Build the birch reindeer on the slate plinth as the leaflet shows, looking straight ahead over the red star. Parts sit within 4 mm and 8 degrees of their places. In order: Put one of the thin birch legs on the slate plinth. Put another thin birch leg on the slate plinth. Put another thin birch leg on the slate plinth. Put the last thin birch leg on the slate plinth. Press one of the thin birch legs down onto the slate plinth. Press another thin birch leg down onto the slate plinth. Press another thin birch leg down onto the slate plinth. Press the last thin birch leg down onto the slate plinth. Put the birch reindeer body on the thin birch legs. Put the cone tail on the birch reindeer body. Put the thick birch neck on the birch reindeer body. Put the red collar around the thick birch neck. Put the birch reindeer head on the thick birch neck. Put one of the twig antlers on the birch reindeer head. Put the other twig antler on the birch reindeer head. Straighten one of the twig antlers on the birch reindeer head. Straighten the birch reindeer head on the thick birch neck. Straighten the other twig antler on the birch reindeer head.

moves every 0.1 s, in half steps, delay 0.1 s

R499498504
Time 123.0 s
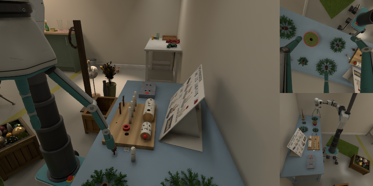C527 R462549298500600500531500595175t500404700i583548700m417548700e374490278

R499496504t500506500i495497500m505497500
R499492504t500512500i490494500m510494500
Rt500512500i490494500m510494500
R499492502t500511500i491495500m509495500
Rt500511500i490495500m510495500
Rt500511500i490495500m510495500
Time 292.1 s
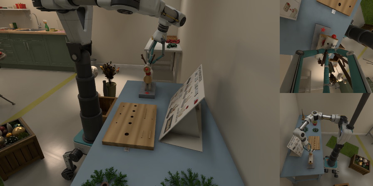C527 R521568499475595520411469534008t500488699i508505699m491505699e487484414

Rt500492500i509505500m492504500
Rt500487500i513507500m488507500
Rt500490500
hold
Ri503502500
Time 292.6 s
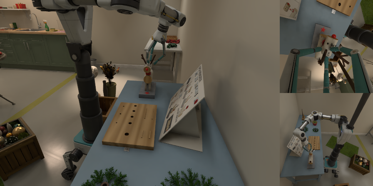C527 R520568499475595520411469534036t500475699i520512699m479512699e487484414

hold
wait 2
R491500501499498496500t500494500i505503500m494503500
R485502500497496489500t500488500i510506500m489506500
R481504500495494484500t500484500i514508500m486508500
R479504500493492481500t500484500i514508500m486508500
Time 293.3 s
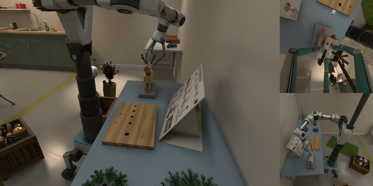C527 R520569499477595520410471534051t500468699i528516699m472516699e487484413

R479508502493492481500
R479510502493492481500m495503500
R478516503493492481500
R478518503493492481500
R477522505492492481500
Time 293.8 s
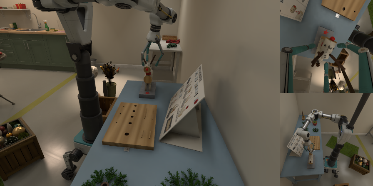C527 R517571498489598514406485530083t500452699i541524699m459524699e486480410

R479524506493492481500
R479526506493492481500
R482524505495492484500
R486516504
R492506504497498495500
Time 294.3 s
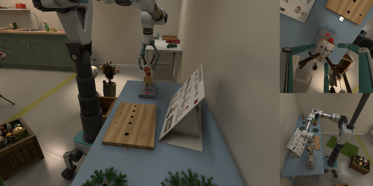C527 R513576499502600510403499525083t500452699i541524699m459524699e486477411

hold
hold
hold
Rt500505500i496498500m504498500
hold
Rt500505500i496498500m504498500
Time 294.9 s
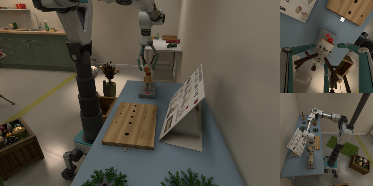C527 R513577499504600509403502524081t500453699i541524699m459523699e486477412

Rt500505500i496497500m504498500
Rt500505500i496498500m504498500
Rt500505500i496498500m504498500
Rt500505500i496498500m504498500
Rt500500501i496498500m504498500
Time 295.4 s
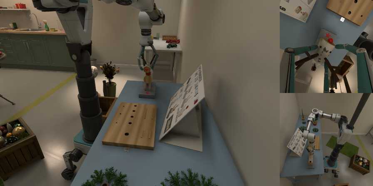C527 R513577499504600509403502524066t500461699i534520699m466520699e486477412

Rt500499500i496497500m504498500
Ri496497500m504497500
Ri496497500m504497500
Ri496497500m504497500
Ri496497500m499500500
